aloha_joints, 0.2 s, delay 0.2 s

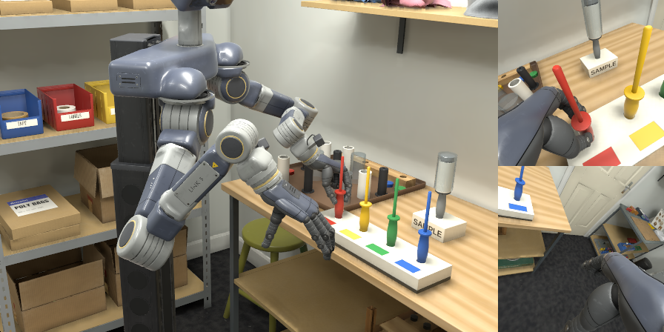R joints 92 53 -46 114 65 -102 -6, 363 -436 216, 0 0 -100, 100 0 0, 96, tips 15 -12 123, 21 106 124, 4 106 125, -13 107 122, -28 104 102. L joints 39 63 -105 123 17 -97 128, 428 91 99, 25 -30 -92, -79 -61 -1, 17, tips 16 -31 124, 24 -62 125, 6 -63 125, -10 -43 56, -22 -42 51. Torso joints 586. Base. Camera 454 -1413 731, -18 92 -34, 98 19 1
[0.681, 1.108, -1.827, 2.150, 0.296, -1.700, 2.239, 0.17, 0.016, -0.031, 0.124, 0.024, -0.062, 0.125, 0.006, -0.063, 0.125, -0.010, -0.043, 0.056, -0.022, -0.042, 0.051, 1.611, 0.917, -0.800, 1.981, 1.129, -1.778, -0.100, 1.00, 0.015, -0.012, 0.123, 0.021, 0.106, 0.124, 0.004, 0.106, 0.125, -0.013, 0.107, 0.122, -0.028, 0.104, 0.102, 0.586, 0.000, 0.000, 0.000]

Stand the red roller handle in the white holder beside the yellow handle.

[0.678, 1.107, -1.824, 2.149, 0.297, -1.703, 2.238, 0.27, 0.016, -0.025, 0.124, 0.024, -0.067, 0.125, 0.006, -0.069, 0.125, -0.010, -0.043, 0.056, -0.021, -0.041, 0.051, 1.611, 0.917, -0.800, 1.981, 1.129, -1.778, -0.100, 1.00, 0.015, -0.012, 0.123, 0.021, 0.106, 0.124, 0.004, 0.106, 0.125, -0.013, 0.107, 0.122, -0.028, 0.104, 0.102, 0.586, 0.000, 0.000, 0.000]
